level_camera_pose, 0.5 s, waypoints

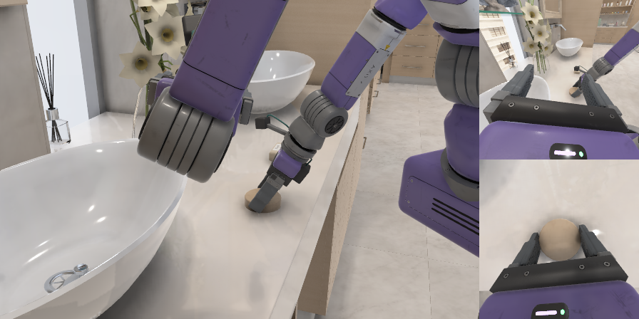R 47 445 870, -50 85 13, 25 0 97, 75. L -48 155 614, 0 7 100, 98 21 -2, 94. Camera 465, 0 38 92, 100 0 0
R512611467450585513525500597075 L488539403500507600598521498094

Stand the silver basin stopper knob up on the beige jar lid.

R512611468450585514525500597094
